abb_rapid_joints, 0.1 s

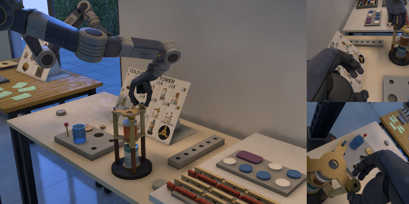R joints 26 71 -83 32 104 -101 -129, 529 -228 270, 0 1 -100, -71 70 1, 30, tips 15 24 124, 24 70 125, 6 70 126, -10 41 66, -21 39 60. L joints 26 33 -14 98 54 -108 -13, 464 159 396, -24 -35 -91, -82 58 0, 32, tips 15 -24 124, 24 -70 125, 6 -70 125, -10 -40 66, -21 -39 60. Torso joints 735. Base. Camera 131 -1524 772, 31 89 -35, 94 -33 -2
T_ROB_R: MoveAbsJ [26.3,71.3,-83.5,32.4,103.6,-101.1,-129.1], vmax, fine, tool0;
T_ROB_R: g_MoveTo 30.4;
T_ROB_R: Set_thumb [14.9,24.3,124.5];
T_ROB_R: Set_index [23.7,69.7,125.1];
T_ROB_R: Set_middle [6.2,69.7,125.6];
T_ROB_R: Set_ring [-9.8,40.5,66.0];
T_ROB_R: Set_little [-21.4,39.3,59.7];
T_ROB_L: MoveAbsJ [26.3,32.6,-13.9,98.3,53.5,-107.5,-12.8], vmax, fine, tool0;
T_ROB_L: g_MoveTo 31.6;
T_ROB_L: Set_thumb [14.7,-23.5,124.2];
T_ROB_L: Set_index [23.6,-70.2,125.5];
T_ROB_L: Set_middle [6.1,-70.1,124.7];
T_ROB_L: Set_ring [-9.8,-40.1,65.9];
T_ROB_L: Set_little [-21.2,-38.8,59.7];
Set_torso [734.8];
Set_base [0.0,0.0,0.0];

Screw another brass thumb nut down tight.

T_ROB_R: MoveAbsJ [26.4,71.3,-83.7,32.6,103.2,-100.9,-128.9], vmax, fine, tool0;
T_ROB_R: Set_thumb [15.1,24.6,124.5];
T_ROB_R: Set_index [24.0,68.9,125.1];
T_ROB_R: Set_ring [-9.8,40.5,65.8];
T_ROB_R: Set_little [-21.2,39.3,59.8];
T_ROB_L: g_MoveTo 31.9;
T_ROB_L: Set_index [23.7,-71.0,125.4];
T_ROB_L: Set_middle [6.1,-69.5,124.7];
T_ROB_L: Set_ring [-9.9,-40.3,65.4];
T_ROB_L: Set_little [-20.9,-38.8,59.7];
Set_base [-0.1,0.0,0.0];
